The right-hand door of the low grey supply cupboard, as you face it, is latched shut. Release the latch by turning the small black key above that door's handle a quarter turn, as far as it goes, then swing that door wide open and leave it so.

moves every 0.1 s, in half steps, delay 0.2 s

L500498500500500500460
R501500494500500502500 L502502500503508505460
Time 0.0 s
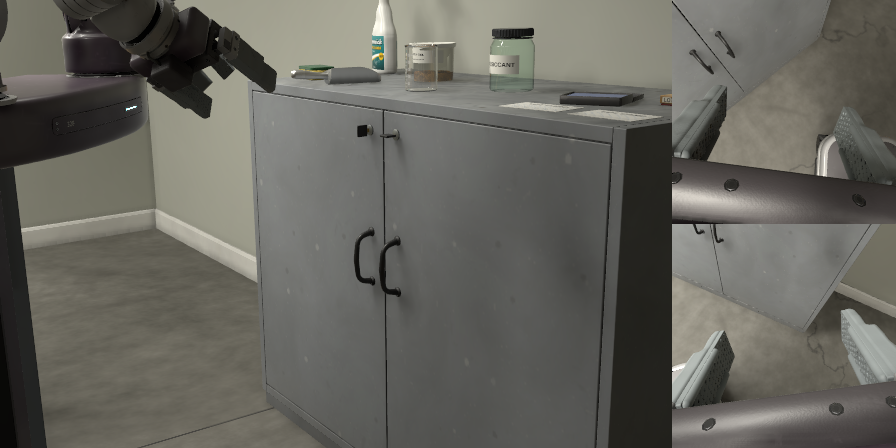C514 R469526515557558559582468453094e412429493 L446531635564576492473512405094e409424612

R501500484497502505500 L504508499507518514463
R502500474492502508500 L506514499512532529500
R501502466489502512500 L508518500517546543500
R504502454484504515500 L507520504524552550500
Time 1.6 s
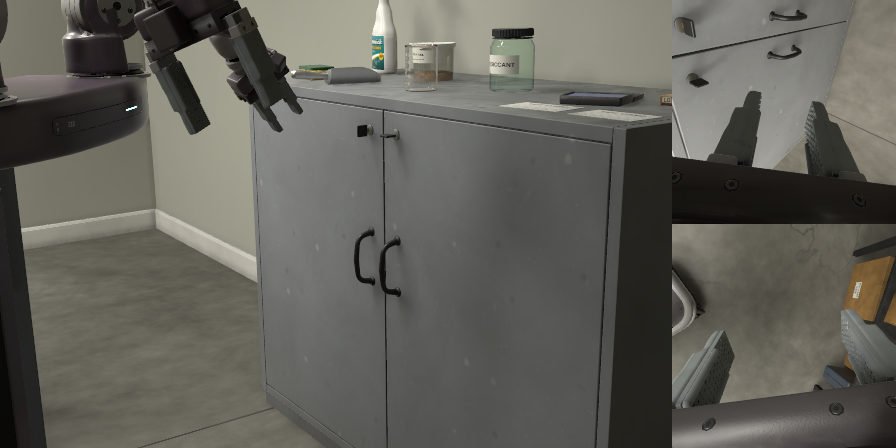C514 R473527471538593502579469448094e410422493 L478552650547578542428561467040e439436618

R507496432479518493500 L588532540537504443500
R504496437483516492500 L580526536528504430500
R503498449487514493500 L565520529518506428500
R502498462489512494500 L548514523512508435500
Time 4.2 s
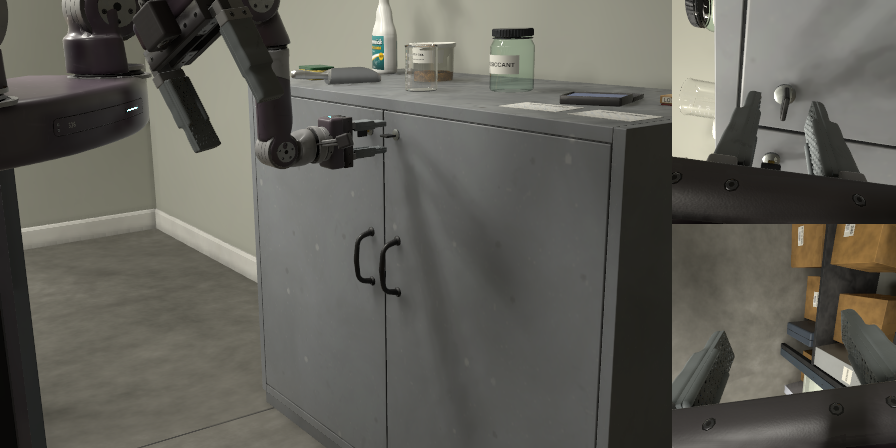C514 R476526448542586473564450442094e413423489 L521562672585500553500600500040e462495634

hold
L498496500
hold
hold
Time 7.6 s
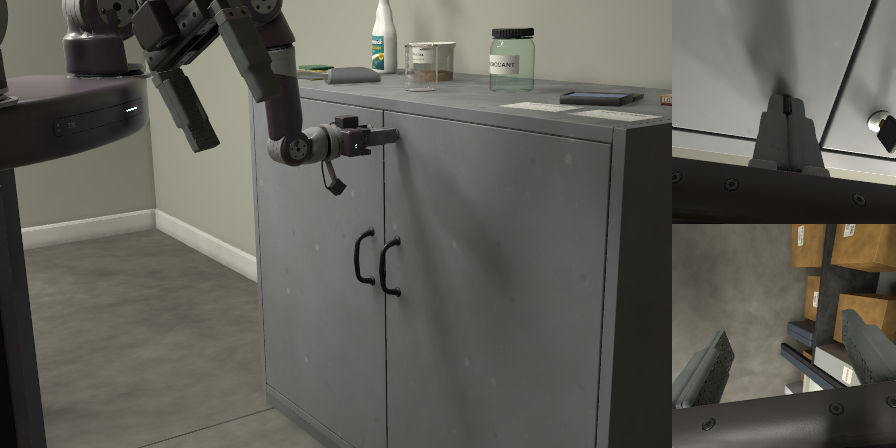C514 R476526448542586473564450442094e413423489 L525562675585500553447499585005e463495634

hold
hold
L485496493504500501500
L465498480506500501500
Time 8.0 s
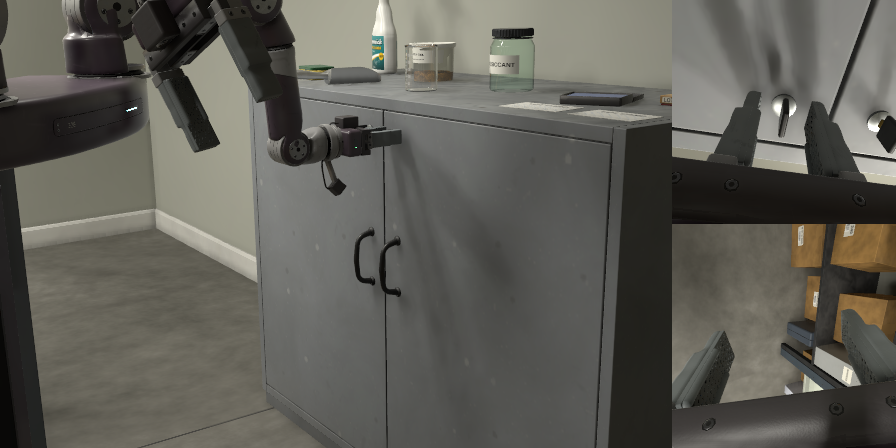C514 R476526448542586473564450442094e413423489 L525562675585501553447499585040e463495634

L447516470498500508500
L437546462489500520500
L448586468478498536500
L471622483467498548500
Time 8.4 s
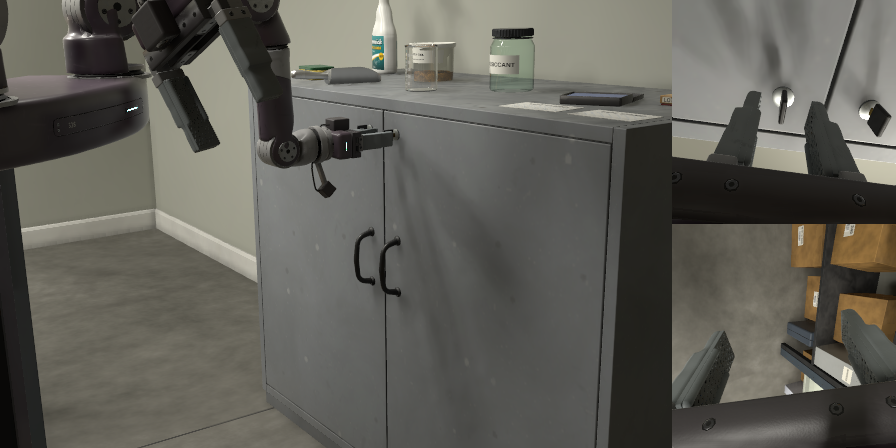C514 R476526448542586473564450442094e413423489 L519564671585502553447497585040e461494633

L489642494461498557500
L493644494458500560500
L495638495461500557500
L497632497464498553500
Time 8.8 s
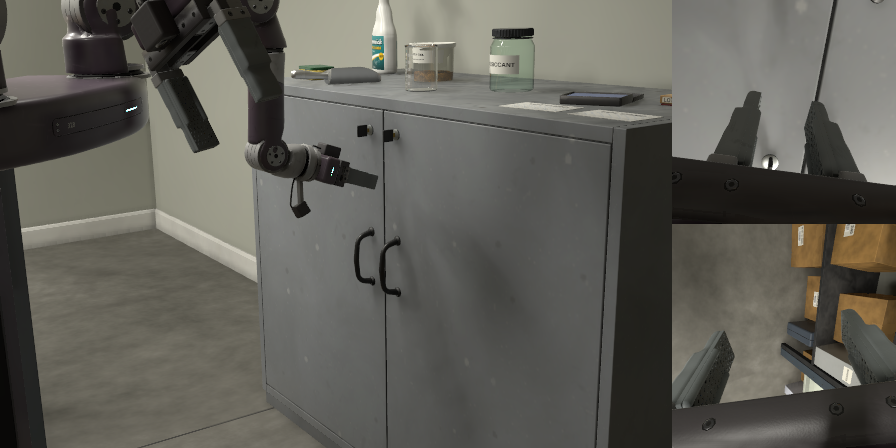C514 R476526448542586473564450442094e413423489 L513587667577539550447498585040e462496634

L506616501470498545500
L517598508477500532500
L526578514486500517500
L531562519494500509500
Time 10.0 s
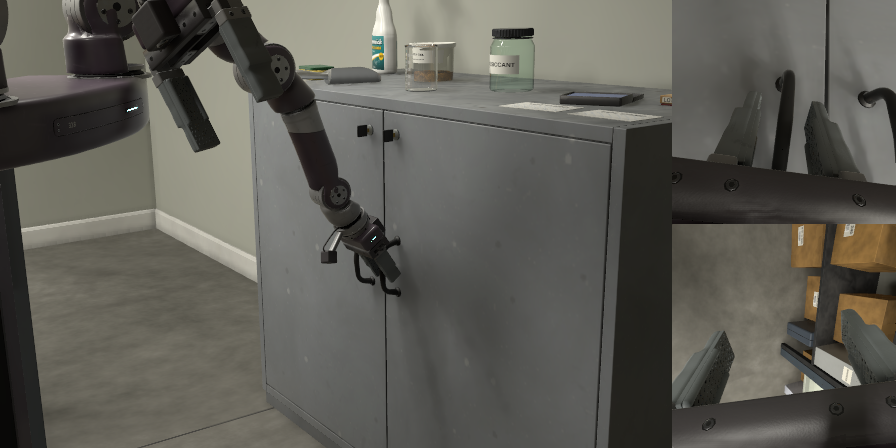C514 R476526448542586473564450442094e413423489 L522634673548582530447500585040e467525636

hold
L502496500
hold
L500498498
hold
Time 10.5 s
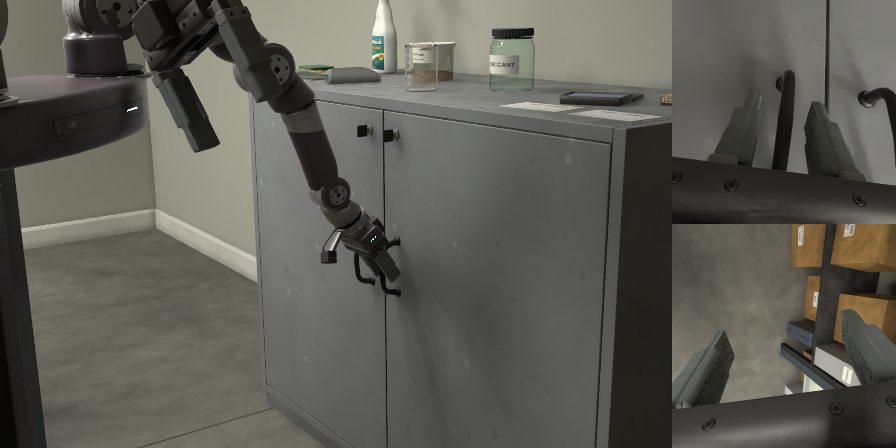C514 R476526448542586473564450442094e413423489 L522634673548582531447500585040e467525636

hold
L498496500500500500460
hold
L498498500
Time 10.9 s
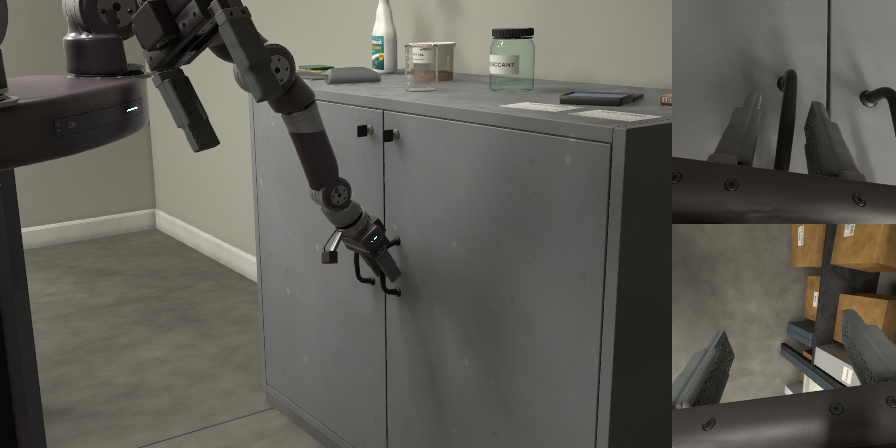C514 R476526448542586473564450442094e413423489 L522634673548582531447500585040e467526636

hold
L497498495
L484498488500498500500
L469498475500496500500
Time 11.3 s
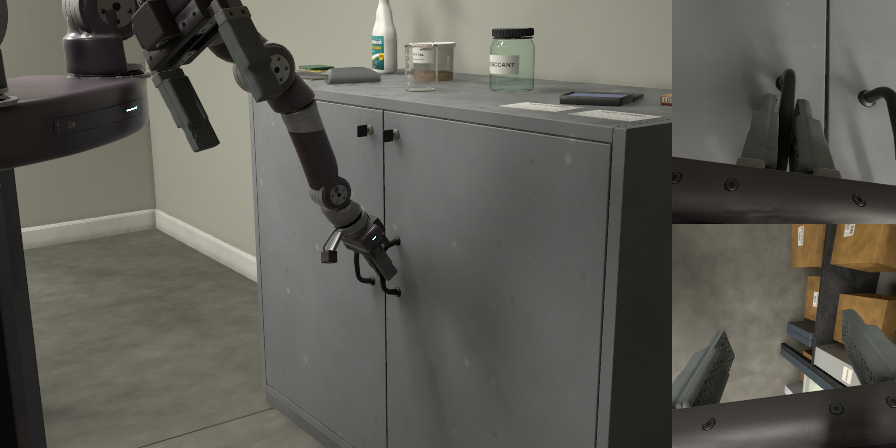C514 R476526448542586473564450442094e413423489 L522634673548582531447500585016e467525636

L448498458500494500500
L435498443500494500500
L432500436500494502500
L428500429500494502500
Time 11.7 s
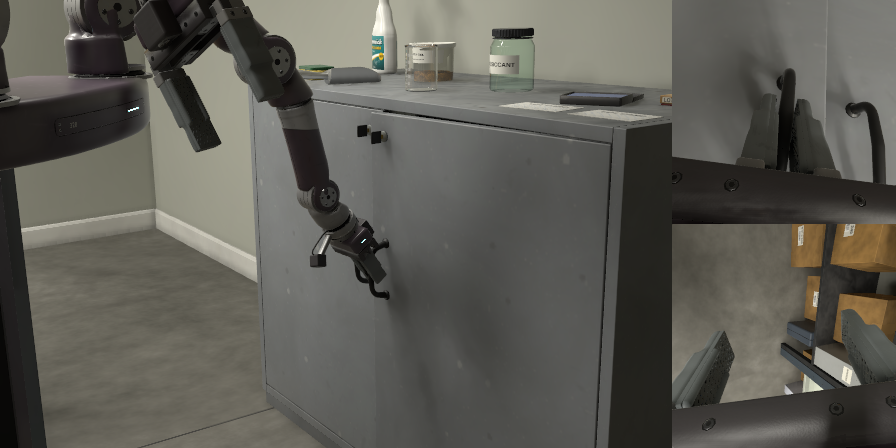C514 R476526448542586473564450442094e413423489 L515634667548582533443500582016e467522635

L430500425500494502500
L433502424500492502500
L438502421500492502500
L440502417500492500500
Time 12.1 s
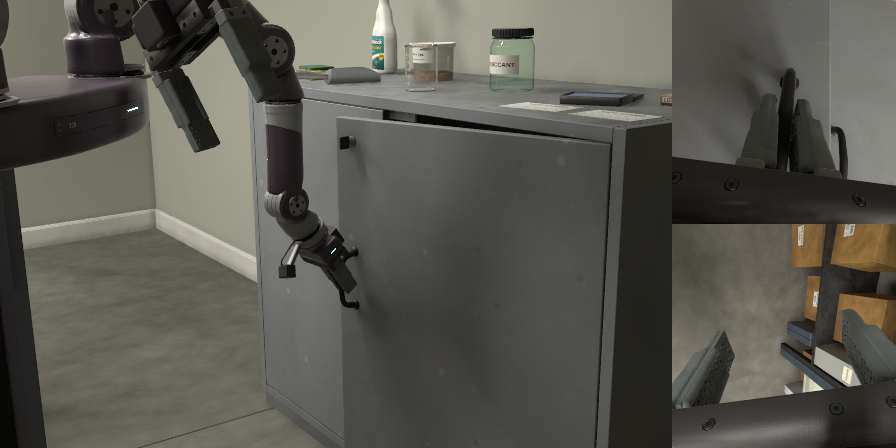C514 R476526448542586473564450442094e413423489 L499633651546582536439500579016e467517628

L441502413498492500500
L448504413498494502500
L454504418500494502500
L461504428500496500500
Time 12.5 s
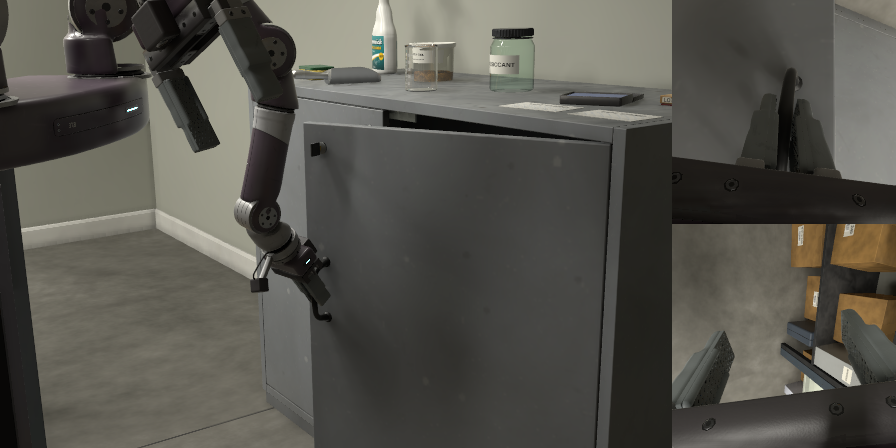C514 R476526448542586473564450442094e413423489 L487633634543582539433500574016e469517615

L473504445498496500500
L481504463
L490504481
hold
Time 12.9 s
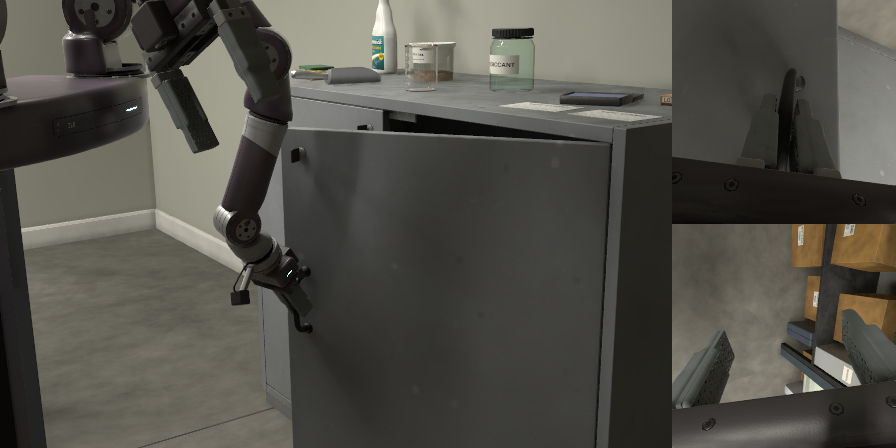C514 R476526448542586473564450442094e413423489 L480633621541582540430500571016e470518598

hold
L500500500500500500500
hold
hold
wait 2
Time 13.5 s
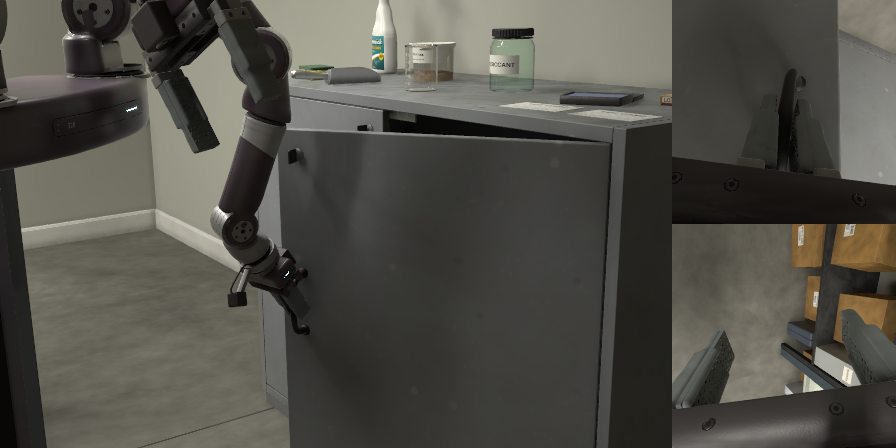C514 R476526448542586473564450442094e413423489 L479633619541582540430500571016e470518595

L500498500
hold
hold
hold
L498498500
hold
hold
hold
L500498500500500500524
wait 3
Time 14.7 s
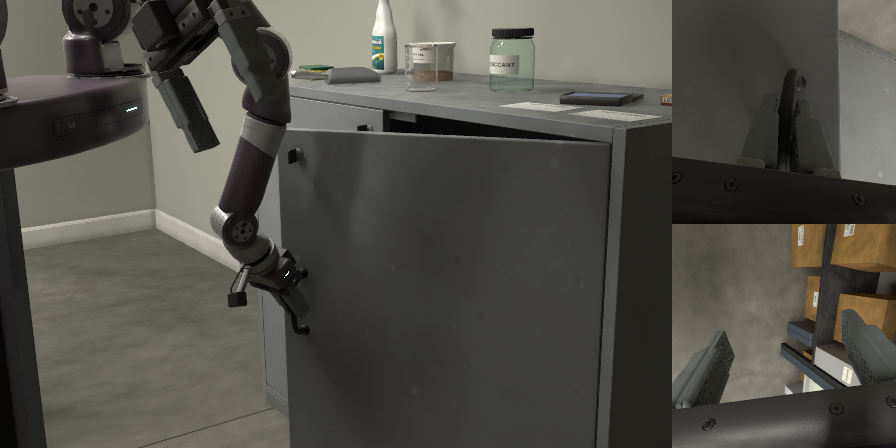C514 R476526448542586473564450442094e413423489 L479633619541582540430500571020e470518595

L496496499
L486484489
L475464474500502502500
L465436462
L465414455500500500500
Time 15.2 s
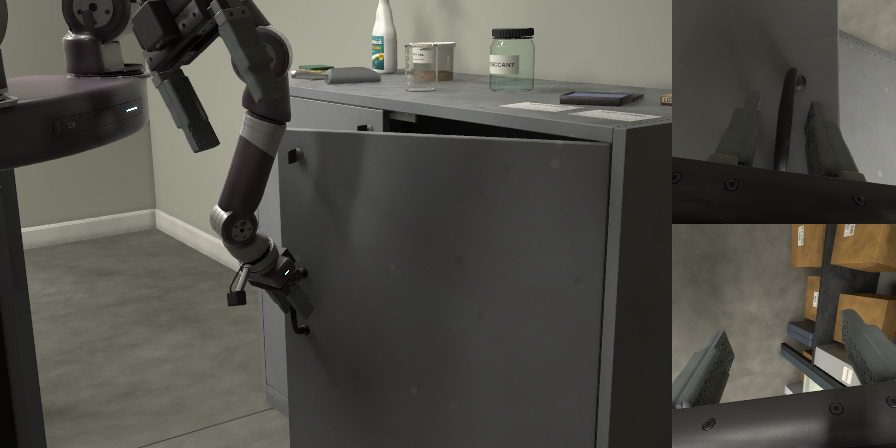C514 R476526448542586473564450442094e413423489 L478632618541582540430500571040e470517594

L478392462
L495378474500498500500
L509372486
L516370491498498502500
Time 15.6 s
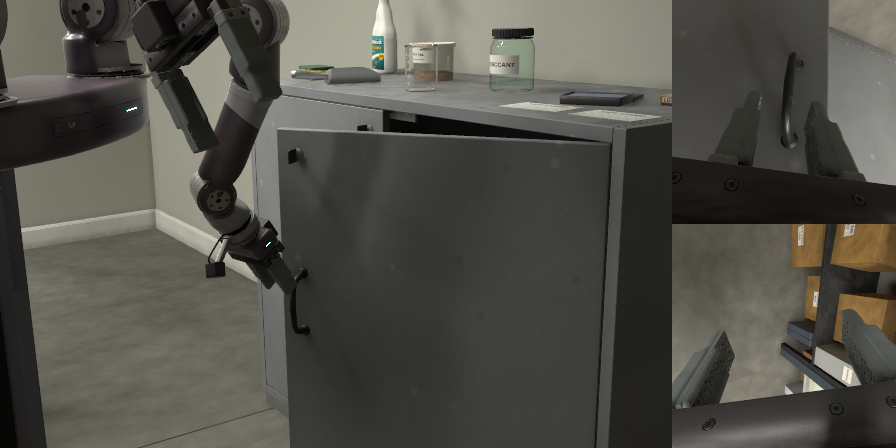C514 R476526448542586473564450442094e413423489 L472615610541582540430500572040e468501581

L520366492
L520366494500498502500
L520366492500498502500
L520364494500496502500
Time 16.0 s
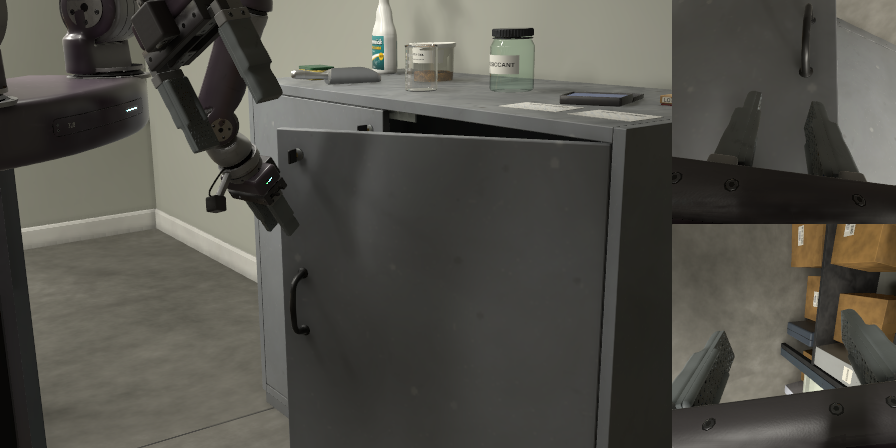C514 R476526448542587473564450442094e413423489 L475587607540583539430500571040e465471580

L523366497
L530372504498498502500
L548390525
L565410549
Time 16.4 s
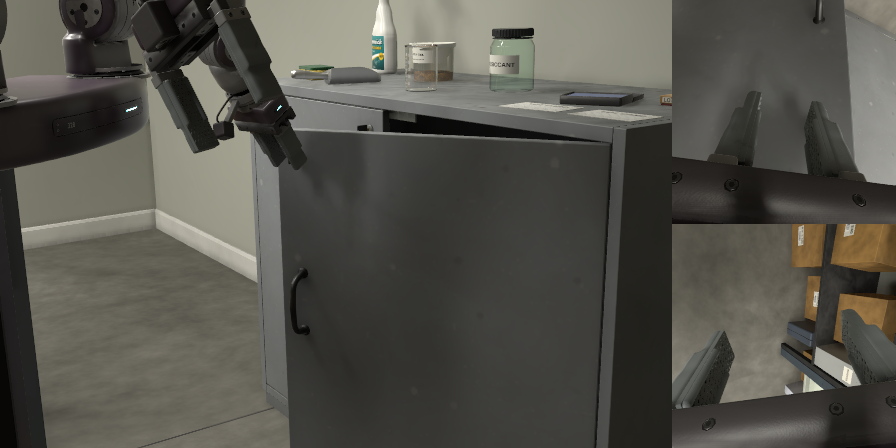C514 R476526448542587473564450442094e413423489 L480559606538584539429500570040e451442584

L578444573500498500500
L586476584
L585500588500498500500
L576518582
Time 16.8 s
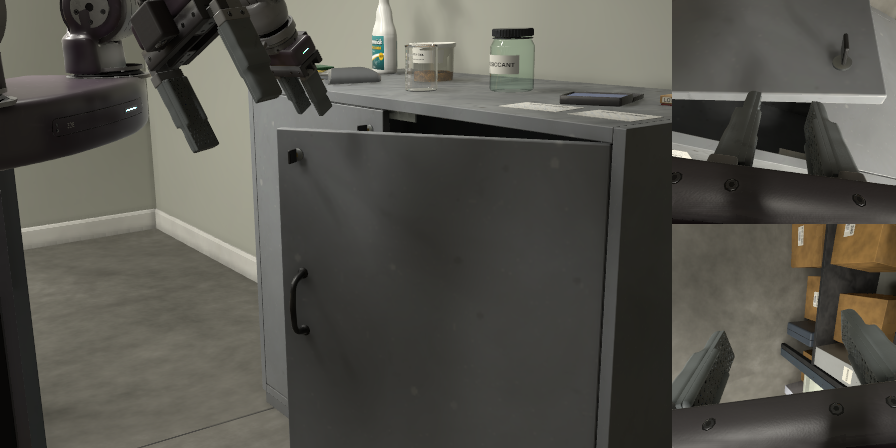C514 R476526448542586473564450442094e413423489 L492541615537585538428500570040e443428594

L556544563
L533566538
L515566518
L503554505
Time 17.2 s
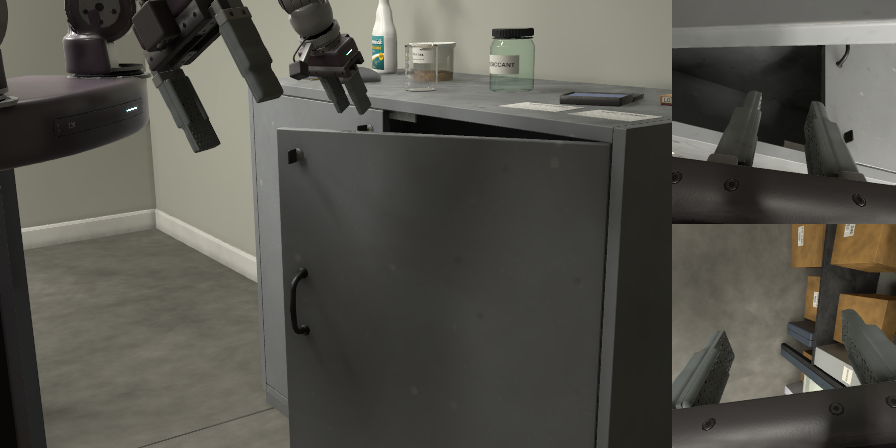C514 R476526448542586473564450442094e413423489 L507546631536585538428500569040e455434603

L498530502
hold
hold
hold
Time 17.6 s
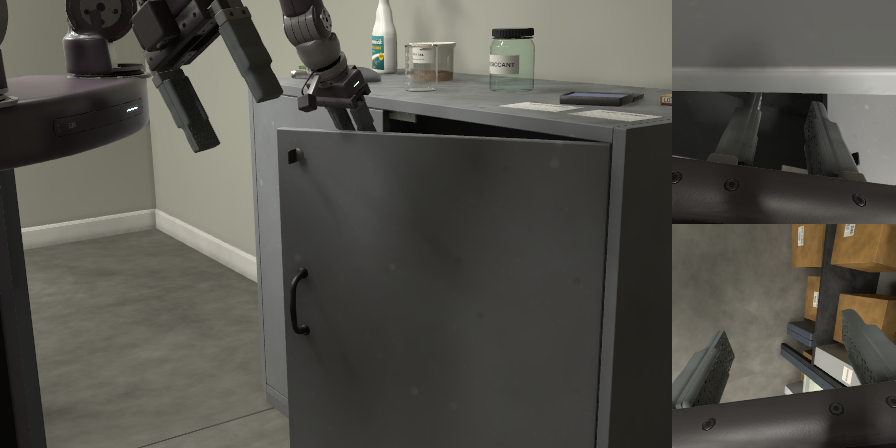C514 R476526448542586473564450442094e413423489 L509557633536585538428500569040e462444606

L493500486
L484500472
L472498459500508500500
L464498451502516500500
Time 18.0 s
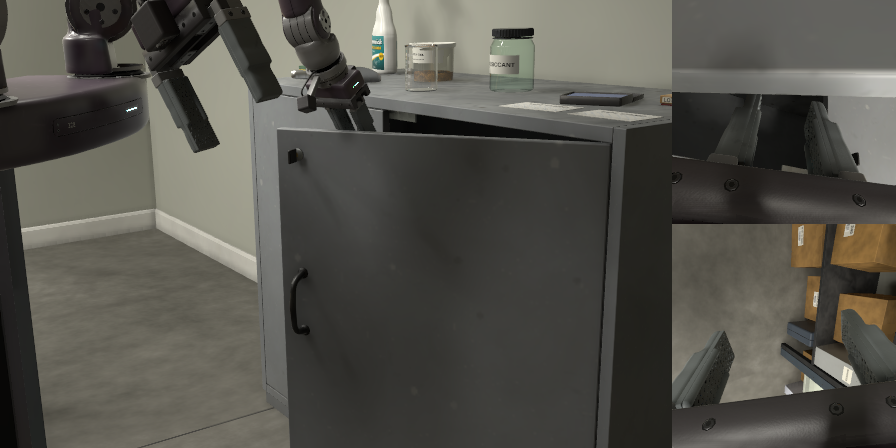C514 R476526448542586473564450442094e413423489 L508557632537585538428500569040e462444605

L451500432502526500500
L449498417500534498500
L449500407500540498500
L452500401500542498500
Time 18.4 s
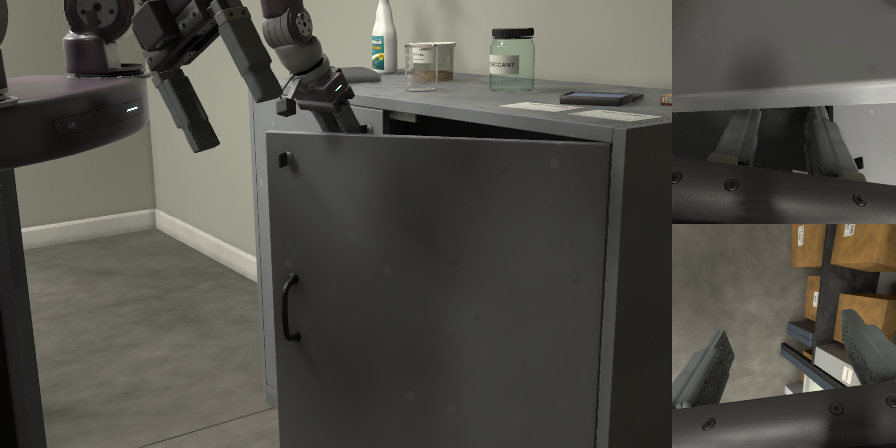C514 R476526448542586473564450442094e413423489 L502557621541584535436500576040e458442599

L457500396500544498500
L464498394501544496500
L469498391501544496500
L475500388499542496500
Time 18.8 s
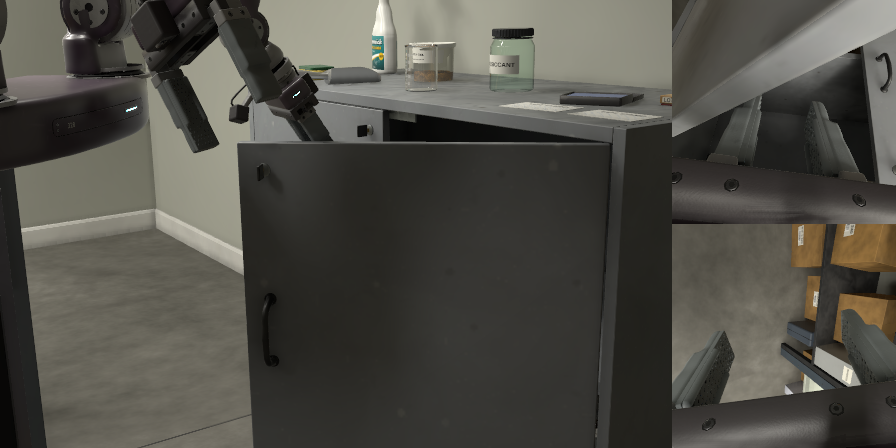C514 R476526448542586473564450442094e413423489 L492557600551583522461500592040e451441589

L484500388499538496500
L488498385499536496500
L495498384499536494500
L499498383498536491500
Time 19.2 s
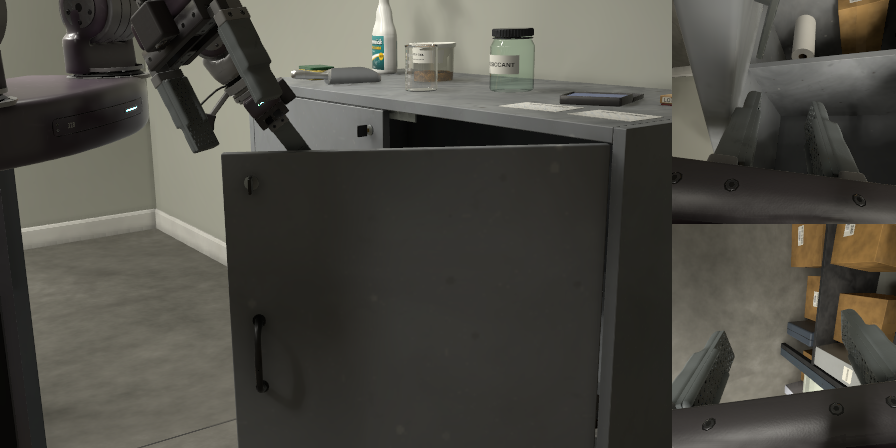C514 R476526448542586473564450442094e413423489 L487557577558581507489499599040e446441576

L507498385498532491500
L513498386497530493500
L518498391496526491500
L521498394496522491500
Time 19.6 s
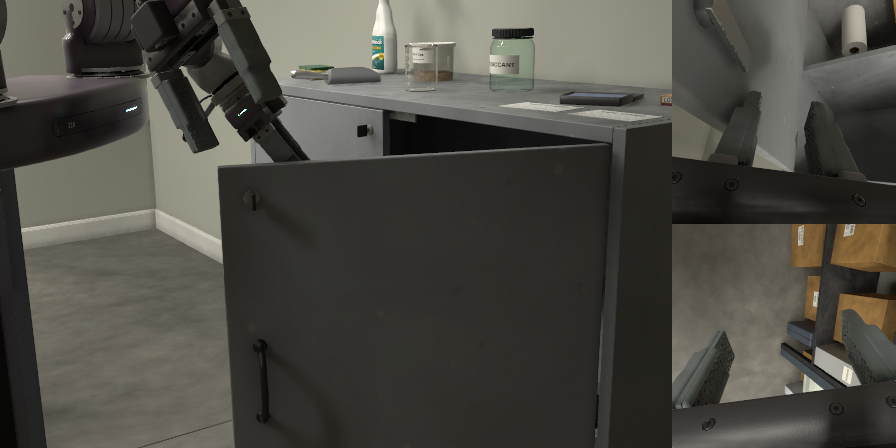C514 R476526448542586473564450442094e413423489 L487557553562578492514499599040e442444565

L523498403496520491500
L528496412496516491500
L530496421496514491500
L528496426495512493500
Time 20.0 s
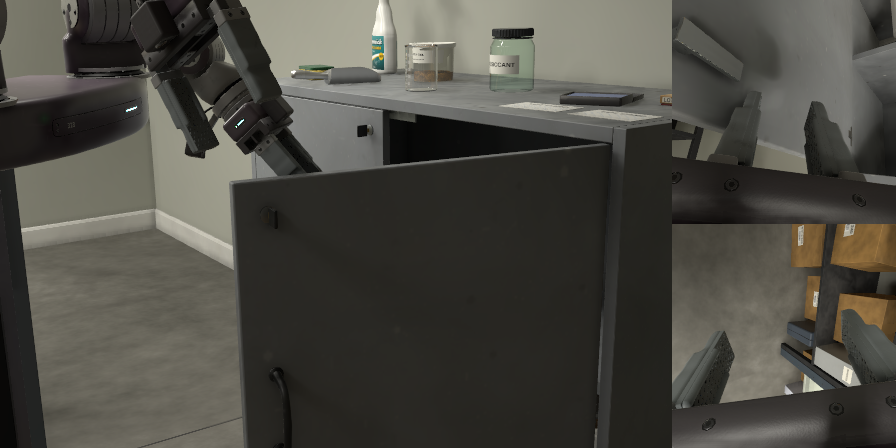C514 R476526448542586473564450442094e413423489 L491558531564574481529499596040e442448556

L529498435495508493500
L529496441495506493500
L528496449495506493500
L526496457495506493500
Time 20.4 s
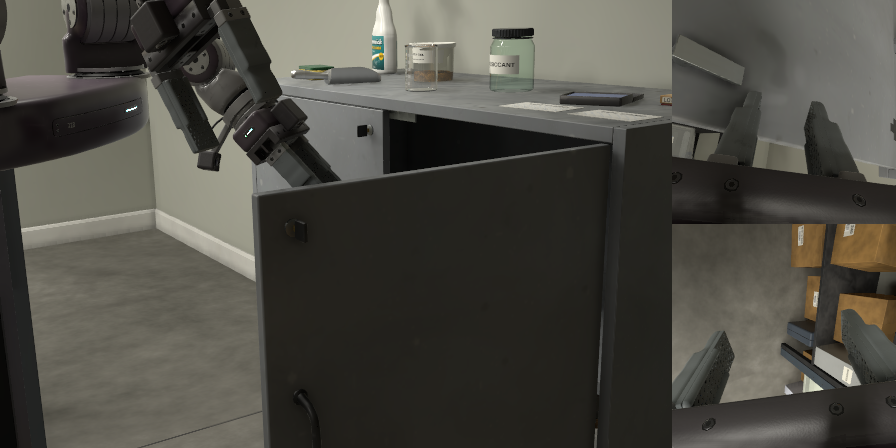C514 R476526448542586473564450442094e413423489 L497558516567570474537499593040e443452550

L522498466497504495500
L519498469497504495500
L516498475497504495500
L513498480
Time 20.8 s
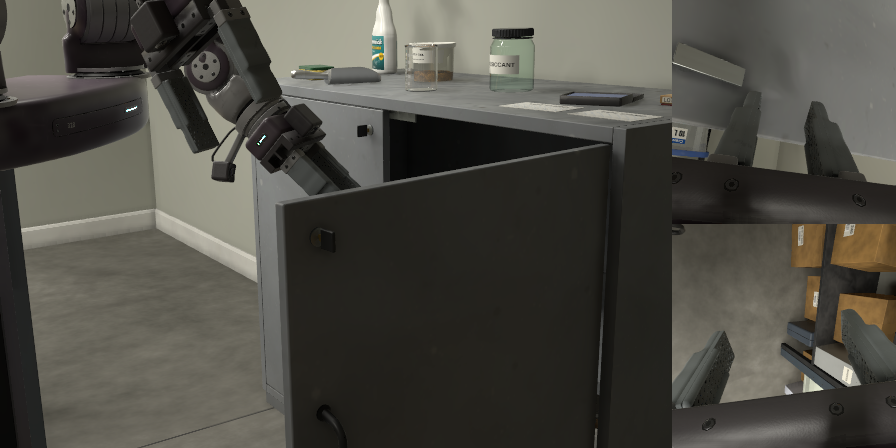C514 R476526448542586473564450442094e413423489 L503557506569566470540500592040e445456546

L506496491
hold
hold
hold
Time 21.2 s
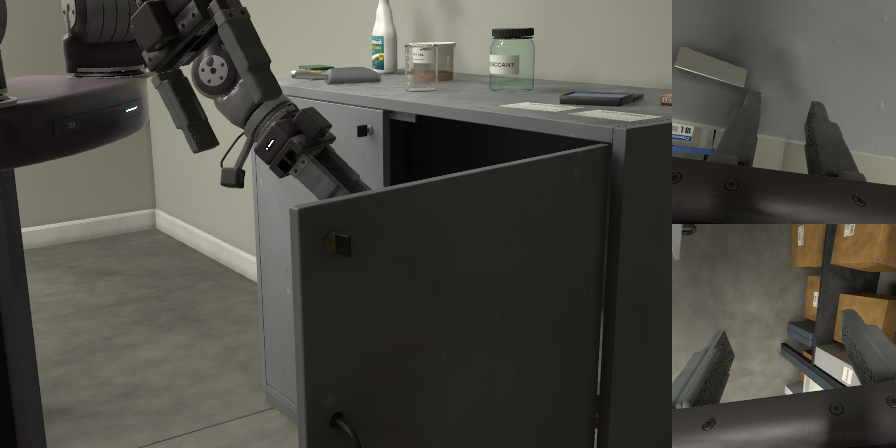C514 R476526448542586473564450441094e413423489 L506557501569565468542500591040e446458545

L500498502
hold
hold
L499500504
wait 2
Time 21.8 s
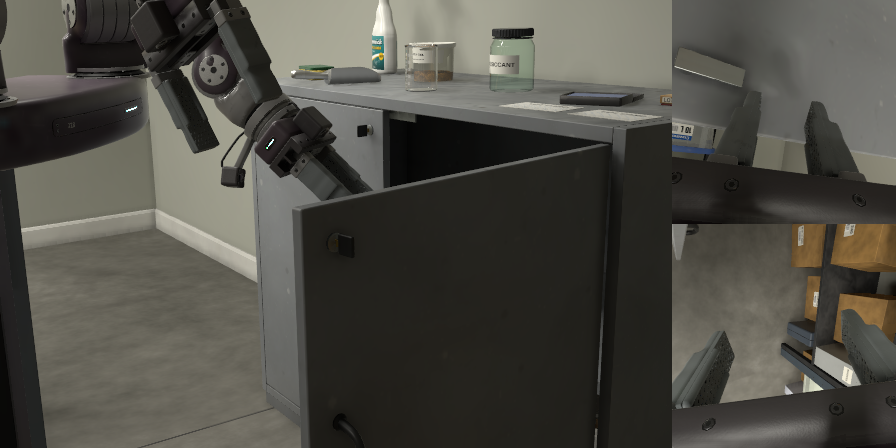C514 R476526448542587473564450441094e413423489 L506557501569565468542500591040e446458545

hold
L482494518501498504520
L465488537504496509500
L447482556505494513500
L434480567506492518500
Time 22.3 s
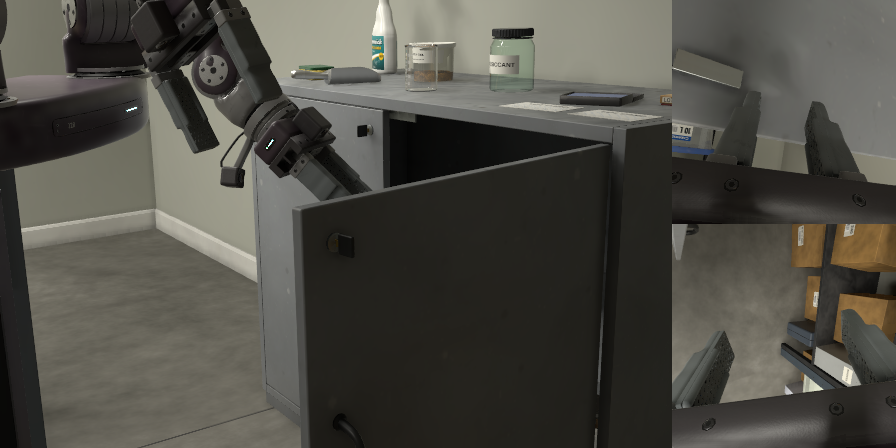C514 R476526448542587473564450441094e413423489 L504557503569566469541500591054e446457546

L426480574508492520500
L426482574510492521500
L442486561508492518500
L458490542505494513500
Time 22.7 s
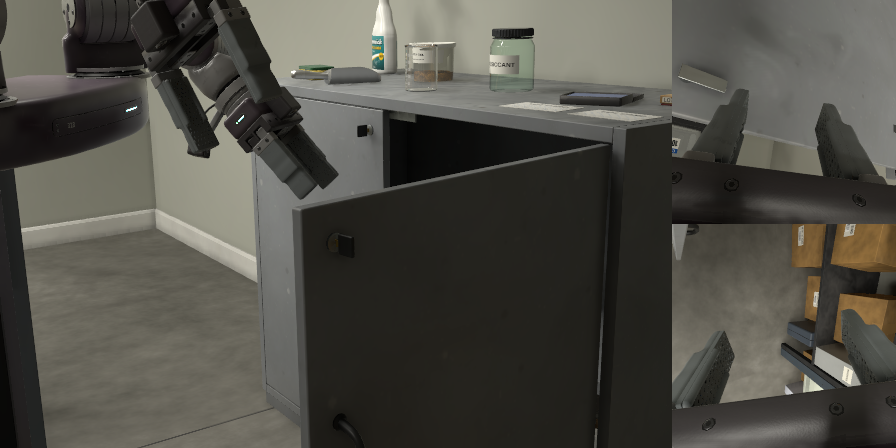C514 R476526448542587473564450441094e413423489 L492553515562574475537501593060e440447552

L476494523
L492496510502498502500
hold
hold
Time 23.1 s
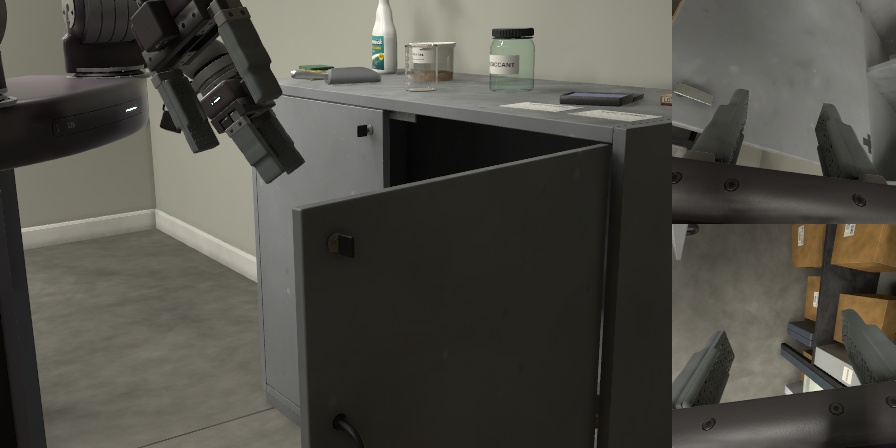C514 R476526448542587473564450441094e413423489 L483551524556581480533500594060e435440557

hold
hold
hold
hold
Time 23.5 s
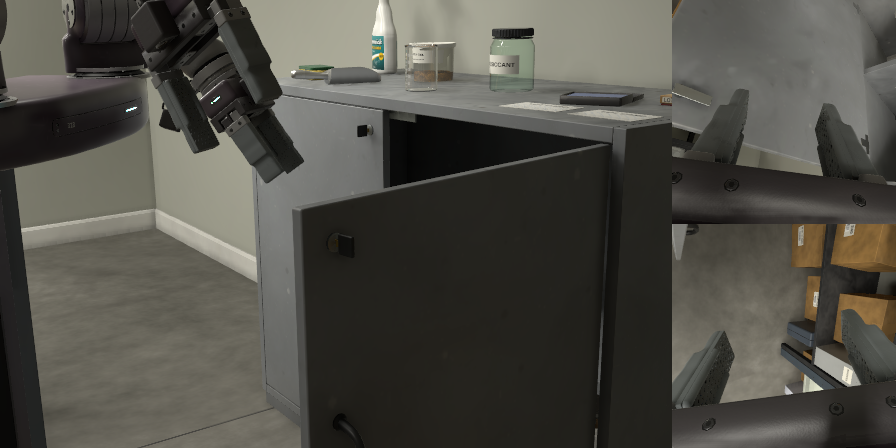C514 R476526448542587473564450442094e413423489 L483551525556581481533500594060e435440557

hold
hold
hold
hold
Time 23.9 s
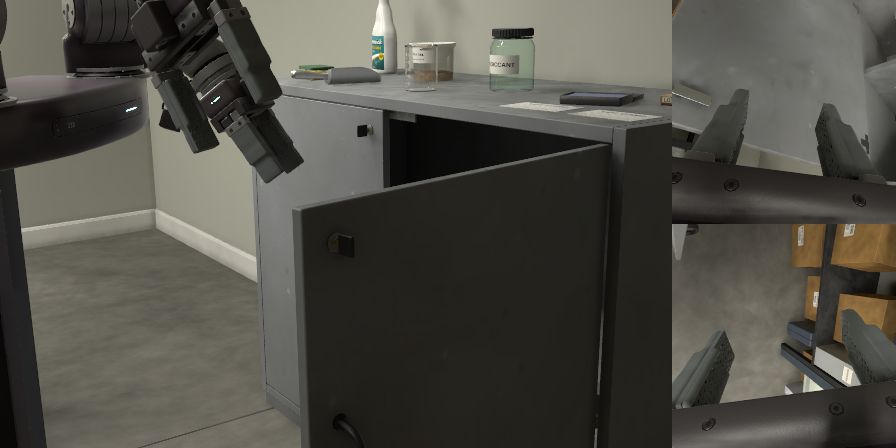C514 R476526448542586473564450442094e413423489 L483551525556581481533500594060e435440557

hold
hold
hold
hold
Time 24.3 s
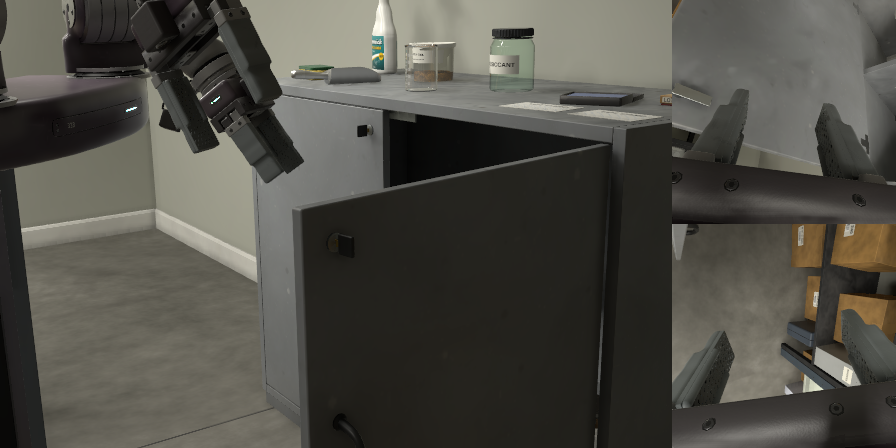C514 R476526448542587473564450442094e413423489 L483551525556581481533500594060e435440557

done
